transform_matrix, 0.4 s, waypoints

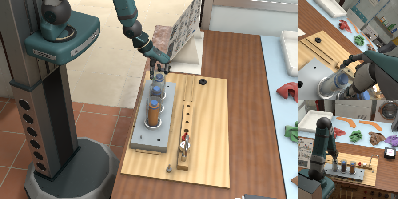R 466 107 176, 0 0 -100, 98 22 0, 24, tips -5 19 125, 37 72 126, 6 44 69. Base. Camera 923 -1009 1096, -31 68 -66, 90 43 3
matrix: -0.221 0.975 -0.002 0.466 0.975 0.221 -0.001 0.107 -0.001 -0.002 -1.000 0.176; gripper: 0.024; thumb: -0.005 0.019 0.125; index: 0.037 0.072 0.126; middle: 0.006 0.044 0.069
base: 0.000 0.000 0.000

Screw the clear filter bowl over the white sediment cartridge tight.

matrix: -0.223 0.975 -0.004 0.466 0.975 0.223 0.005 0.107 0.005 -0.003 -1.000 0.176; gripper: 0.014; thumb: 0.013 0.031 0.124; index: 0.024 0.059 0.122; middle: 0.006 0.044 0.068
base: 0.000 0.000 0.001
